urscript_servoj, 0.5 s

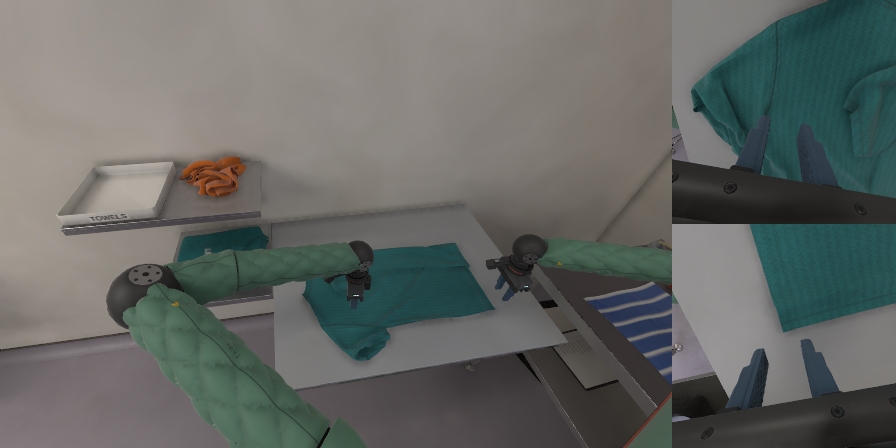R joints 90 62 -103 123 -97 79 -30, 631 -289 111, 0 0 -100, 100 4 0, 35. L joints 102 51 -117 122 88 -72 -30, 643 214 119, -1 0 -100, 99 -16 -1, 30. Torso joints 700. Base. Camera 84 344 966, 73 -9 -67, -11 -99 2
servoj([1.5724, 1.0785, -1.7924, 2.1470, -1.6981, 1.3857, -0.5288]) # right
rq_move(173) # right
servoj([1.7884, 0.8934, -2.0350, 2.1262, 1.5279, -1.2503, -0.5222]) # left
rq_move(186) # left
set_torso([0.700])
set_base([0.000, 0.000, 0.0000])

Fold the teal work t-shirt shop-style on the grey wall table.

servoj([1.5509, 1.0647, -1.7995, 2.1335, -1.7192, 1.3679, -0.5242]) # right
servoj([1.7692, 0.9287, -2.0632, 2.2470, 1.4489, -1.2392, -0.3530]) # left
